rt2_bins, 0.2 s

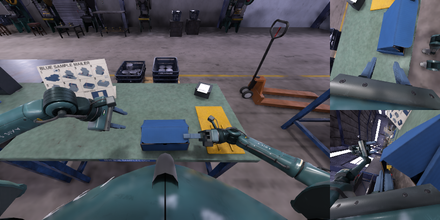R 367 -92 152, -2 100 0, 48 1 -88, 2. L 398 176 228, 39 -41 -82, -90 1 -44, 48. Base. Head 0 46. Camera 109 0 586, 70 0 -72, 0 -100 0

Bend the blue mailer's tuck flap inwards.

0 134 128 121 129 79 128 253 123 136 144 151 129 149 144 128 128 128 128 128
